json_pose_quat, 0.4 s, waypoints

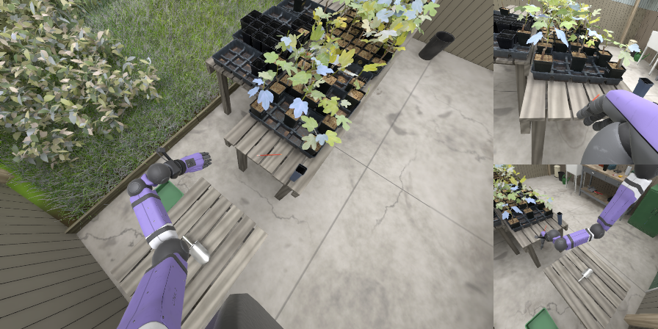R 326 429 270, 20 38 -90, 88 -47 0, 93, tips 15 -10 122, 21 103 119, 4 105 123, -13 105 119, -28 101 98. Base. Camera 243 36 1010, 28 24 -93, 65 -76 0
{"arm": {"position": [0.326, 0.429, 0.270], "rotation": [0.112, -0.837, -0.501, -0.188], "gripper": 0.093, "thumb": [0.015, -0.010, 0.122], "index": [0.021, 0.103, 0.119], "middle": [0.004, 0.105, 0.123], "ring": [-0.013, 0.105, 0.119], "little": [-0.028, 0.101, 0.098]}, "base": [0.000, 0.000, 0.000]}

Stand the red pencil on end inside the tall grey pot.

{"arm": {"position": [0.326, 0.428, 0.170]}}
